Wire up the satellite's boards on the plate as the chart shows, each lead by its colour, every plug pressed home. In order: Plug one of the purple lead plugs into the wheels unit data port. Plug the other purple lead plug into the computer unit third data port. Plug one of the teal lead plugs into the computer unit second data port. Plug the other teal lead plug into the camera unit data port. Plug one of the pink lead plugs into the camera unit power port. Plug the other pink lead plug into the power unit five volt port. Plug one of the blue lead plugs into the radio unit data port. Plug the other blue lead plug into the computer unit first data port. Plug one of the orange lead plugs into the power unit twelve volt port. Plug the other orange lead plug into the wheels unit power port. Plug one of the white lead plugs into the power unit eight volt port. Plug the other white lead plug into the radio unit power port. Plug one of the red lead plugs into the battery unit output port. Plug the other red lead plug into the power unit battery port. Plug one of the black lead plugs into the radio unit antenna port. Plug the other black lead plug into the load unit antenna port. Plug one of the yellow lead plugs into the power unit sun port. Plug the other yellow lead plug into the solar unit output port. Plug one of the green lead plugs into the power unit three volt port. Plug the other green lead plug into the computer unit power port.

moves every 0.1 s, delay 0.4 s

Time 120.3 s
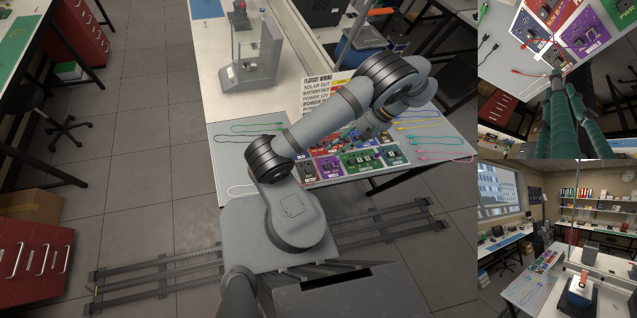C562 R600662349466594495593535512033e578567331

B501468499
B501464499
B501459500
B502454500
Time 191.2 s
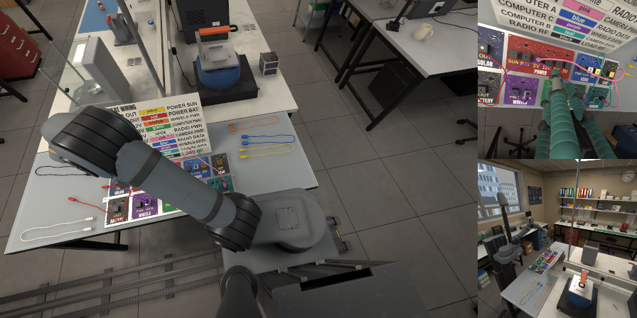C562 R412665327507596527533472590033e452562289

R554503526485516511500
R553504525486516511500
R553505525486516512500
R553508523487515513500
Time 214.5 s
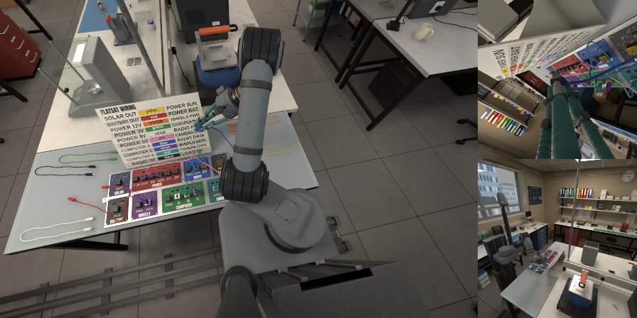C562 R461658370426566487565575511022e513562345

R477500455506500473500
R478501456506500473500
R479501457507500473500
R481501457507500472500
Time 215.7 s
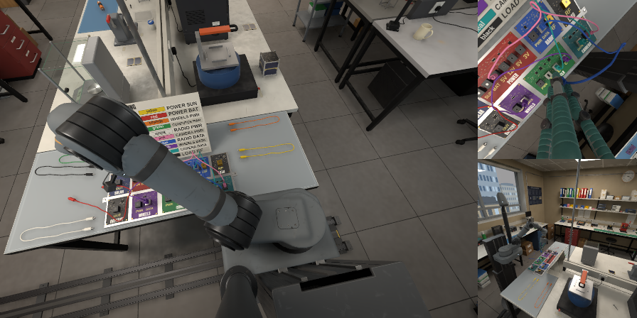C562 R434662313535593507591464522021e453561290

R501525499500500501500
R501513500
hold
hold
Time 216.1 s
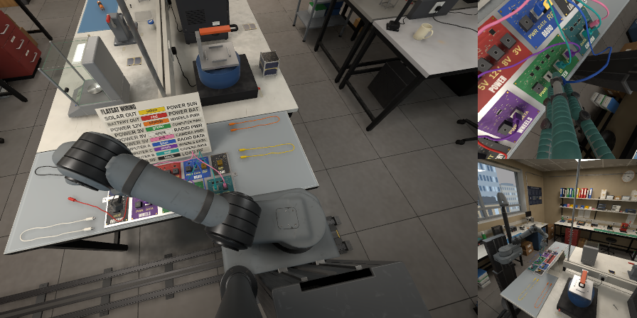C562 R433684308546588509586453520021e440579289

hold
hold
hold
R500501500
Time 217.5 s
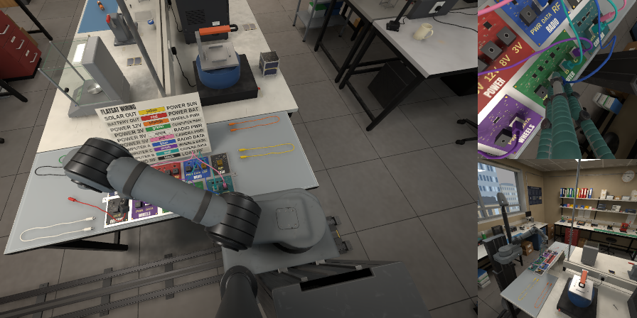C562 R433691308545589509586454520021e438584289

R500504500
R500504500
R499505500e500506497
R499506500
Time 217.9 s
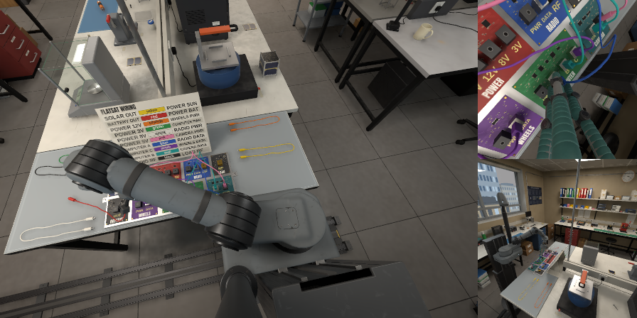C562 R433693308546588509586453520021e437585289

R499506500
R499508500
R499509500
R499510500
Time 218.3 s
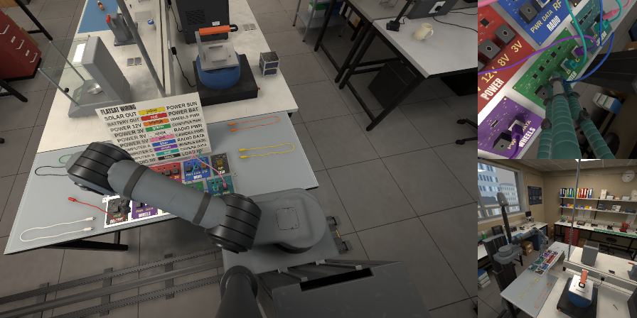C562 R433694308546588509586453520021e437587289

R500508500
hold
hold
hold
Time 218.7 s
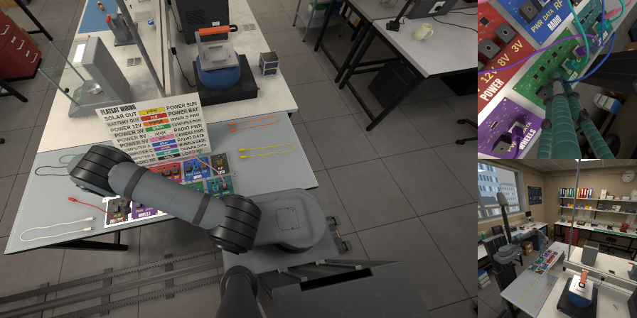C562 R432696308547588509586452520021e436589289

hold
R500502499
R500499499
hold
hold
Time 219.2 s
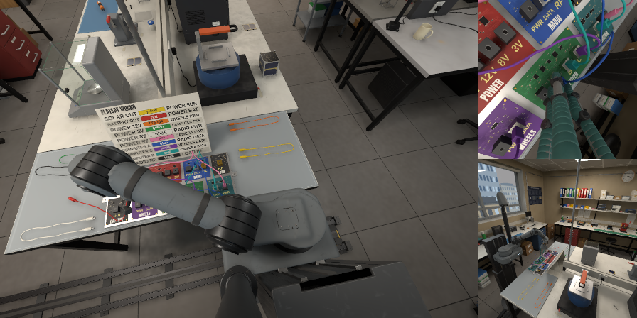C562 R432696308547588509586452520021e436589289

hold
hold
hold
hold
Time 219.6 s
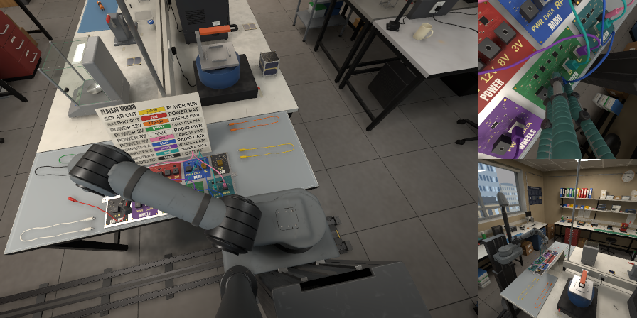C562 R433696308546588509586453520021e437588289

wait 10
R500499500500500500510
R499499500500500500506
R499495500
R498491500
R493486500
R487483498
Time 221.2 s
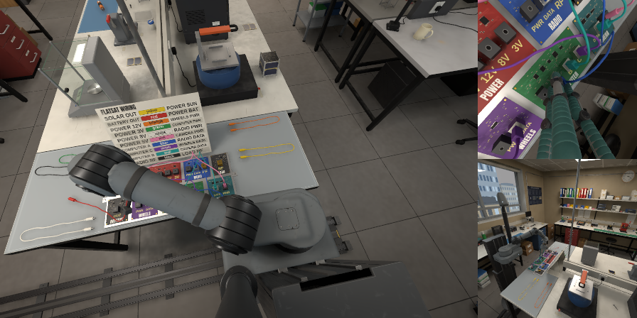C562 R433696308546588509586453521023e437588289

R483479497
R482476497
R487468498500500499500
R495460501
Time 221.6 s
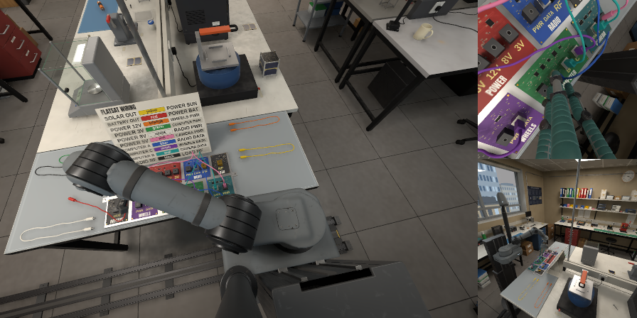C562 R430691308546589509586453521027e437586288

R502451506501499497500
R508447513501498495500
R519459527502497493500
R531475540502496491500
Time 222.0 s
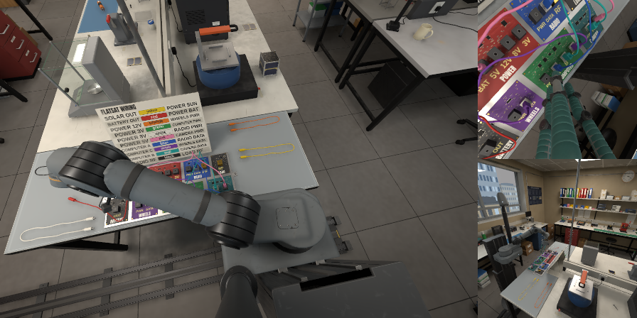C562 R424681306546588509586453521027e437583287

R539483547502496492500
R540486548501496496500
R540487547500496499500
R541489546499497501500e527480521
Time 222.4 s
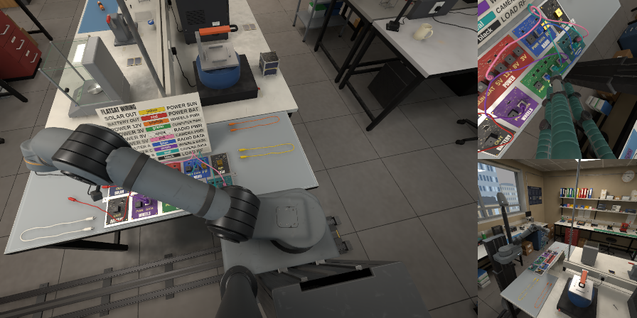C562 R429659315551585513582447523027e442573290

R540493546499498504500
R539497545498498507500
R540502545497499511500
R540506544495500514500
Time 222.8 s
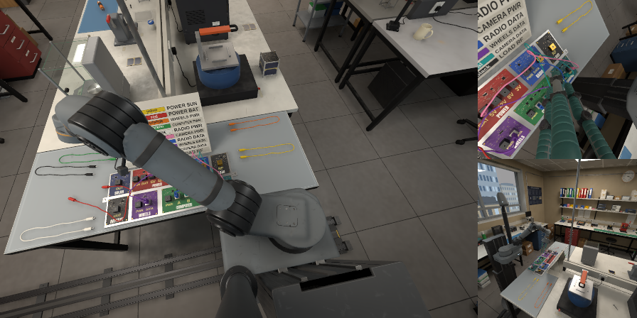C562 R446654335553583517578444527027e451565299

R540511543494500517500
R539515542493501520500
R537519540493501522500
R537522538492502524500
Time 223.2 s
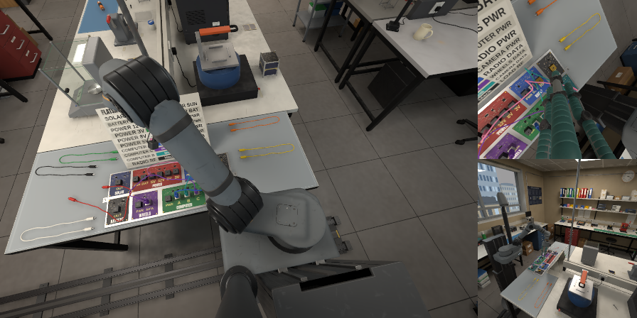C562 R461653353544588515583453530027e466556310

R535524535492502525500
R533525534492502526500
R530526531492503526500
R528526530493503527500
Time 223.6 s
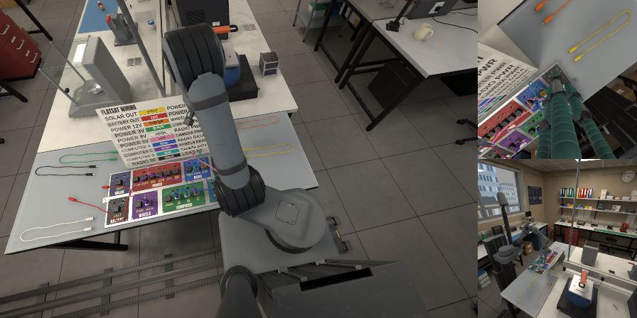C562 R480661373514599504593486533027e486552325

R526526528493503527500
R525525526494503527500
R523524524494503527500
R521523523494503527500
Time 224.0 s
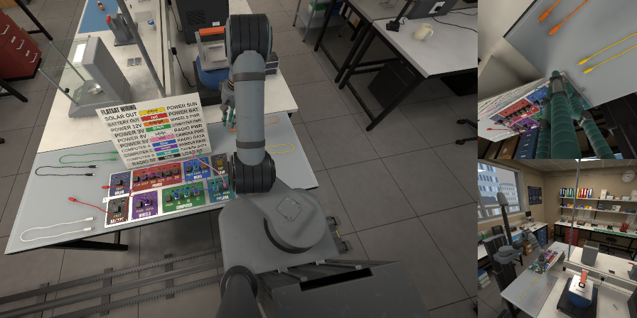C562 R494672387477597491592525529027e509558348

R519522521494504527500
R517522518494504527500
R512524513495504524500
R506526509496503519500
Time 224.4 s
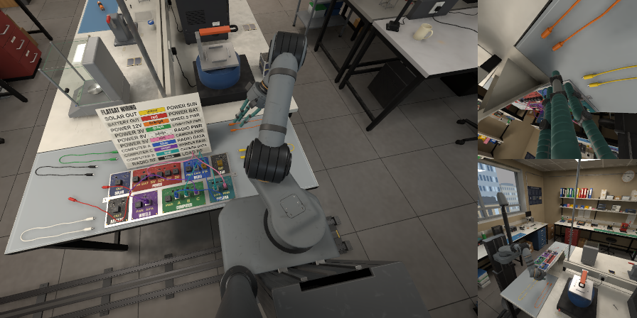C562 R505682399442580483577560521027e536578370

R499524504498502512500
R495521501499502506500
R495513500
hold
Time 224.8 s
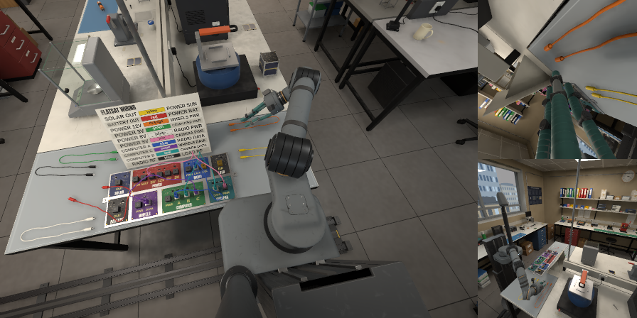C562 R512692406417553480551585512027e559610379

hold
hold
R486504499500499500500
R474507497
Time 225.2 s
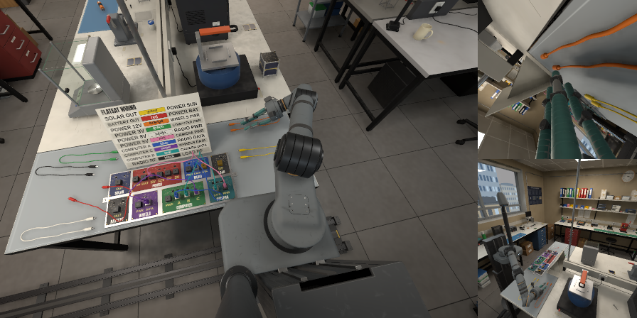C562 R511699407413545480544589509027e563630377

R470509496500498500500
R476509497
R484509498
R492508500
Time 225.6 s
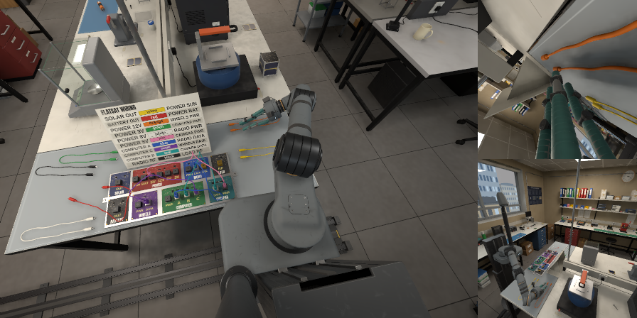C562 R509700407413545480544589510027e562630377

R496507500
R499506500
R500503500
hold
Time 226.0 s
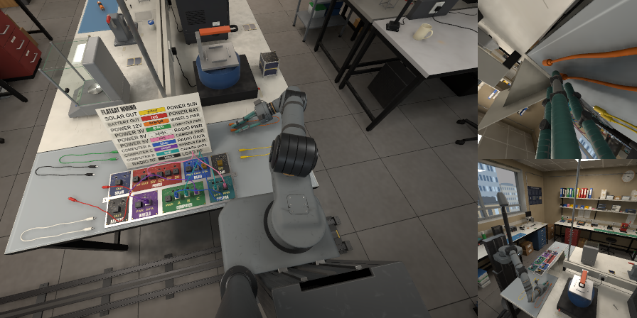C562 R499704406413545479544589510027e555632378

R500503499500499499500
hold
hold
R499503499500500500483
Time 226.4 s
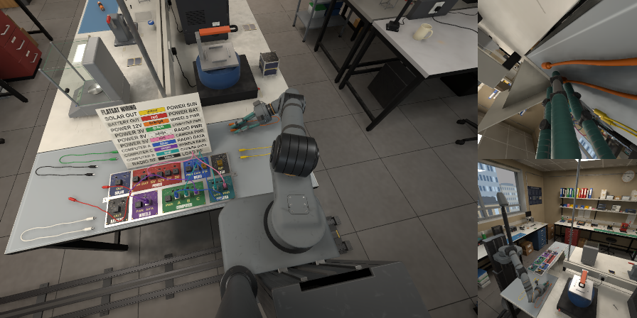C562 R498705406413545479544589510027e554635377

hold
hold
hold
hold
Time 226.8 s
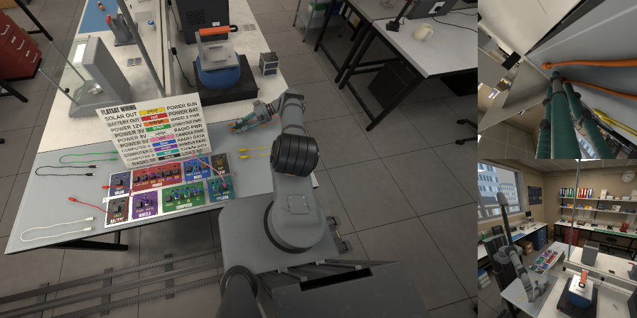C562 R498705406413545479544589511027e554635377

R499500499
hold
R499500500500500499504
hold
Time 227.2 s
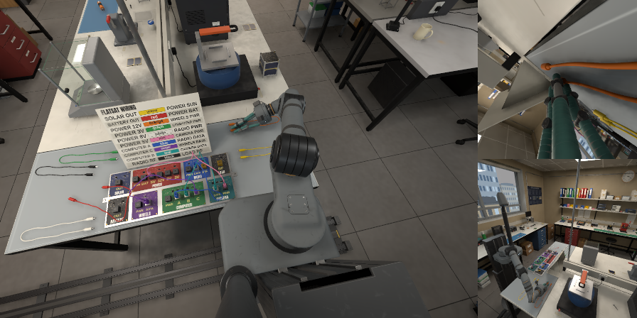C562 R498706406413545479544589511016e554635377

hold
hold
R500491500
R499481500
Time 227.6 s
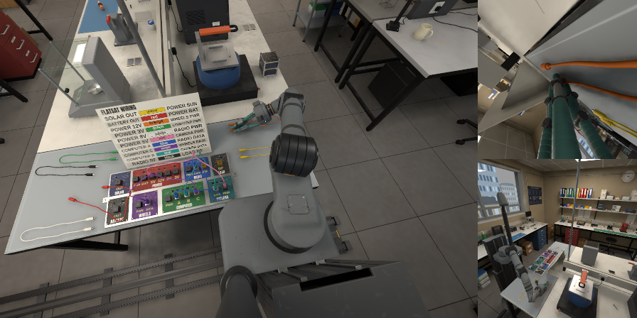C562 R498706405414546479544589511015e554634377

R498469499500499498500
R495459496501497497500e488448505
R491450493501496494500
R485444489501494491500
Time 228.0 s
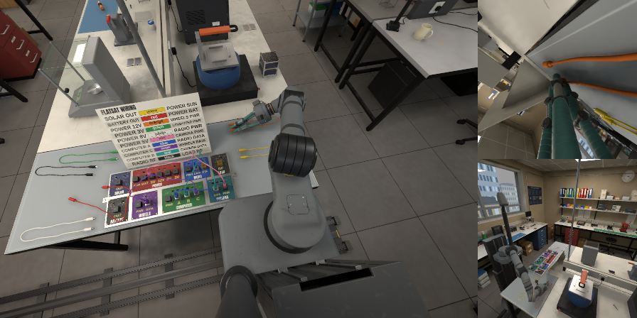C562 R498703405413546479544589511015e553632378

R480444484503492488500
R474449479504491486500
R467459474505489482500
R460470469507488480500
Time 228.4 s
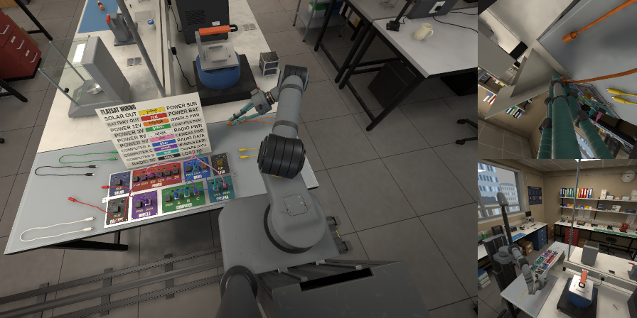C562 R495685403418552478550585514015e549609379

R455483466509487479500
R454492464510488478500
R453497464511488478500
R453498464512488479500
